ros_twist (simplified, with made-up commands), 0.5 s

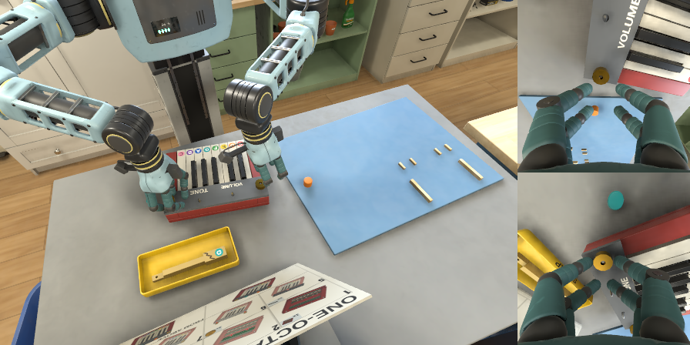R 494 -185 65, 6 9 -99, -80 60 0, 27, tips 17 -22 130, 19 21 131, -19 12 128, -19 -12 128. L 540 37 89, 1 16 -99, -100 5 0, 30, tips 18 24 131, 19 -23 131, -19 -23 131, -19 23 131. Base. Camera 922 -153 630, -57 24 -79, 45 89 -5

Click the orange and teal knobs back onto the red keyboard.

right_twist: {linear: {x: -0.028, y: -0.005, z: 0.042}, angular: {x: 0.02, y: -0.02, z: 0.86}}
right_gripper: {position: 0.031}
right_thumb: {thumb_x: 0.002, thumb_y: -0.004, thumb_z: 0.001}
right_index: {index_x: 0.000, index_y: 0.002, index_z: 0.000}
right_middle: {middle_x: 0.000, middle_y: 0.013, middle_z: 0.004}
right_ring: {ring_x: 0.000, ring_y: -0.012, ring_z: 0.004}
left_twist: {linear: {x: -0.007, y: 0.038, z: 0.000}, angular: {x: 0.02, y: 0.00, z: 1.08}}
left_gripper: {position: 0.031}
left_thumb: {thumb_x: 0.000, thumb_y: 0.000, thumb_z: 0.000}
left_index: {index_x: 0.000, index_y: 0.000, index_z: 0.000}
left_middle: {middle_x: 0.000, middle_y: 0.000, middle_z: 0.000}
left_ring: {ring_x: 0.000, ring_y: 0.000, ring_z: 0.000}
cmd_vel: {linear: {x: 0.000, y: 0.000}, angular: {z: 0.000}}
